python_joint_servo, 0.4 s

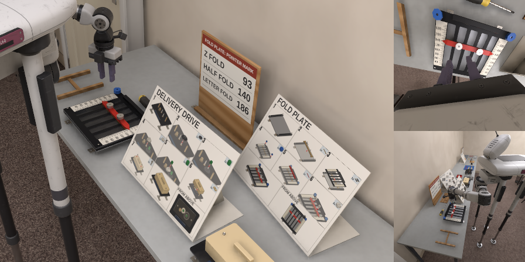R joints -75 109 92 137 78 75 115, 567 33 965, 1 0 -100, 8 -100 0, 32. Torso joints 677. Base. Camera -598 -1050 1909, 69 41 -60, 53 -84 3
arm.servo_j([-1.306, 1.907, 1.603, 2.393, 1.366, 1.304, 2.003])
arm.gripper.move(0.032)
torso.move(0.677)
base.move(0.000, 0.000, 0.000)

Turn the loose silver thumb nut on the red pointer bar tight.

arm.servo_j([-1.309, 1.912, 1.584, 2.386, 1.344, 1.316, 2.011])
